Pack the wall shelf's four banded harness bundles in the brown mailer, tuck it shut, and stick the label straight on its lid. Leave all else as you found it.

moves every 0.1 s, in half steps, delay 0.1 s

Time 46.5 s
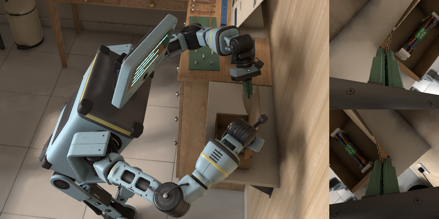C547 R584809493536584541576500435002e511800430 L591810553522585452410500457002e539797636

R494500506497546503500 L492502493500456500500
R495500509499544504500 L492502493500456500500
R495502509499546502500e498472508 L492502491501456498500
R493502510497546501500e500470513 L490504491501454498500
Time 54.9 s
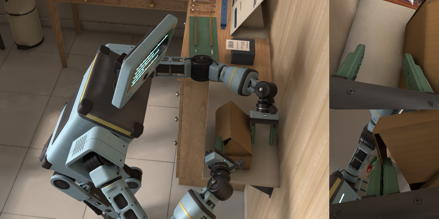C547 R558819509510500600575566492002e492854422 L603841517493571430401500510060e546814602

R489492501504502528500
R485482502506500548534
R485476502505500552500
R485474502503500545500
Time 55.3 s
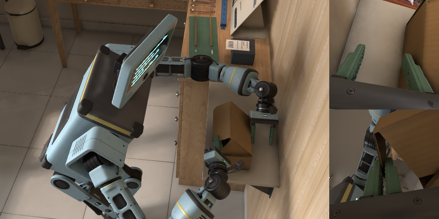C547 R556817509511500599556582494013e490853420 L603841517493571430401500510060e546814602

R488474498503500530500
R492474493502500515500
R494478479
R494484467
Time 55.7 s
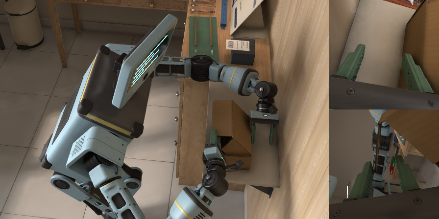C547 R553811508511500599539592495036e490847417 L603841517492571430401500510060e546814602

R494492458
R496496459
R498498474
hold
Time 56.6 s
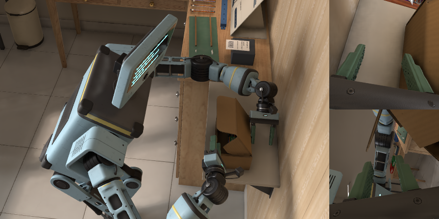C547 R552809499511501599540592494036e486846413 L603841517492571430401499511060e546814602

R502438461464520474500
R505448485458520472500 L501500498
R508452507455516475500
R512458523452514479500
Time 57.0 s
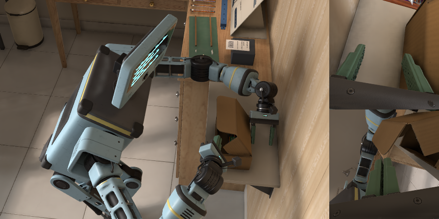C547 R553796492527525593554576464000e485831408 L603841517492571430401499511060e546814601

R516462543450512478500
R517470558450512478500
R520478569453516475500
R520488576458518474500
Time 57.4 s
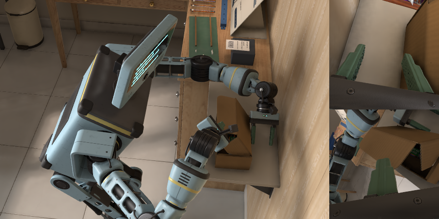C547 R557789503542551575560547435000e497815414 L603841517492571430401500510060e546814601

R521504580458520474500
R522520582458522474500
R520538582463520478500
R516554576470518482500
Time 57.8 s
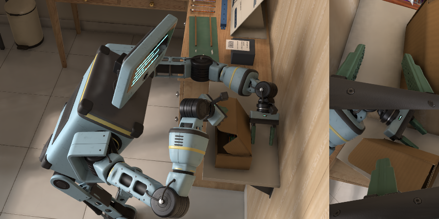C547 R561791520562561549554512417000e509800427 L603841517492571430401500511060e546814601

R504554547485512489500
R495548517496504492500e506510506
R494540498502500494500e495518484
R497538497504500493500
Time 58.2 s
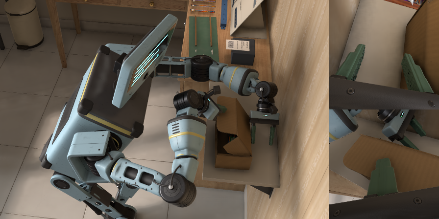C547 R562801529570560538549499413000e515797437 L603841517492571430401500510060e546814602

R498548499507500492500
R497558501507500490500
R500560500505500489500
R507556498505500489500
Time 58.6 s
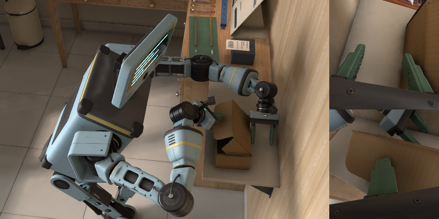C547 R561812529575552541549500413000e514805433 L603841517493571430401500510060e546814602

R516540497505500491500
R520526498504500493500
R516516497
R509514497
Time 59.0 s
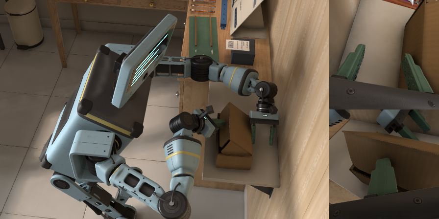C547 R563819528578545544549500413000e513813430 L603841517493571430401500510060e546814602

R505520497
R498528499
R496534499
R496534499
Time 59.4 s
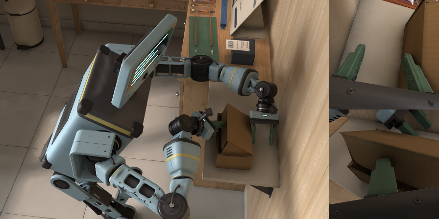C547 R562822528578545544550499413000e513816430 L603841517493571430401500510059e546814602

R496532499e499516497
R496528499e499512497
R501520498500502500500e499506497
Re499500497
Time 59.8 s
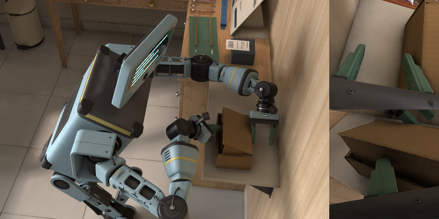C547 R560828529578545544550500413000e513819429 L603841517493571430401500510059e546814601

R505504497
hold
hold
hold
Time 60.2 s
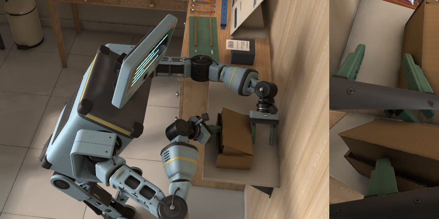C547 R560828529578544544549500413000e512819429 L603841517493571430401500510059e546814601

R503504499 L506466500500500500471
R501504498 L509430499
R501502498 L484408499498496499500
R500500500499500502500 L457412503496494499500
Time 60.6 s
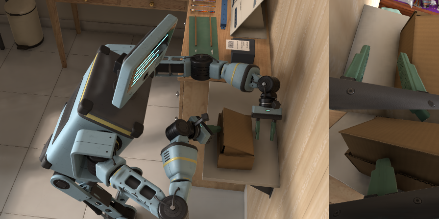C547 R560829529578545544549500413000e512819429 L604833517492571430401500510046e546810599

L442434517496492501500
L433458527496492501500e493488594
L427474532496492501500e489492595
L416490534496494501500e482498597
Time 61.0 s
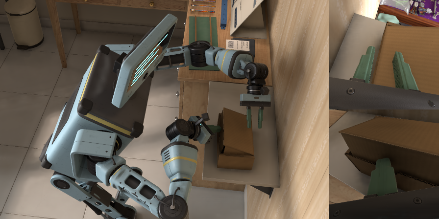C547 R560828529578545544549500413000e512819429 L591818521498569427400501504030e545805615

L411508537497494503500e481506588
R500500500 L435524526
R499500497 L465540510
R483490486 L483546501
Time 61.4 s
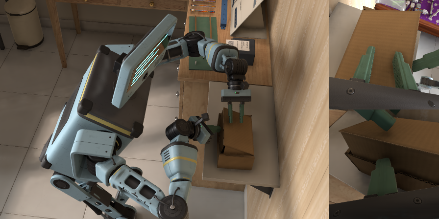C547 R560829529578546544549500413000e513819429 L575820527500567426400500500030e542805633

R464480474500500500540 L489548501500500500500
R470470461499498504500 L494540500
R494470452496496507500 L497530501
R515470446493494510500 L500524500
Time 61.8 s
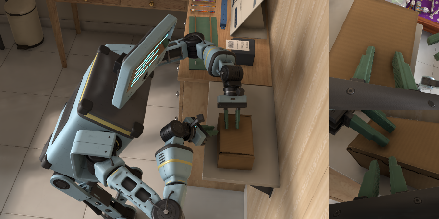C547 R554824522577547544550500413023e508816424 L573828528501567426400500499030e541810636

R527472446492492512500 L501518498
R531472447494492513500e463476470 L500512500
R531472447495492511500e466474475 L501504504499500502500
R531472447493492510500e473482479 L501472532494488506500
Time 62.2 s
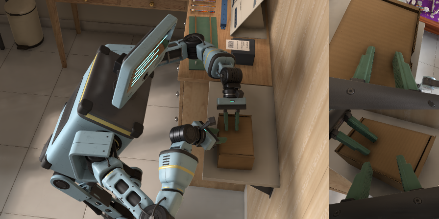C547 R560818510570556545554500416040e500811416 L573831528501566425400501500030e541812637

R531474449493492510500 L501432565488474511500
R518482470496496507500 L497418589481464513500
R505492491 L493424596478456516500
L493440603479452521500e428482595
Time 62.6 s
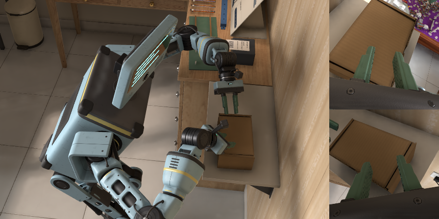C547 R565813501565561546558500418040e495808414 L573819540510560421402493483030e535809649

R500500500500500500500 L494446605481452521500e421484591
L492454606485450522500e419488579
L489464610488450526500e418490569
L487472613490448526500
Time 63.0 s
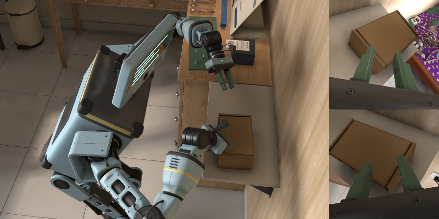C547 R565813501564561546558500418040e495808413 L571806566534552421420471447030e518806669

L485480615492448527500
L482488616490450524500
L478492617489448522500
L476494618484448516500
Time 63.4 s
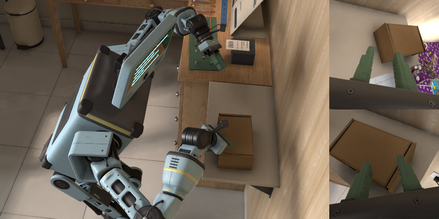C547 R565813501565561546558500418040e495808413 L568802589551553432449455427030e499807682

L476498618482448511500
L478504617477448507500
L481510615471450506500e389536520
L485518615468452502500e389540507
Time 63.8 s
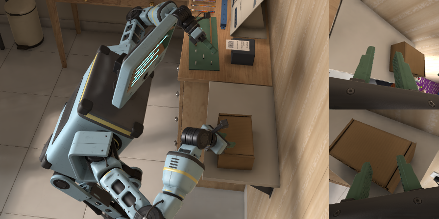C547 R565813501565561546558500418040e495808413 L562802618572549451489438422030e475812689

L492526613465454499500e390536497
Re499500502 L499536611461458498500e398532491
Re500498500 L504544608459460498500e409532484
L511552606457462497500e428526482
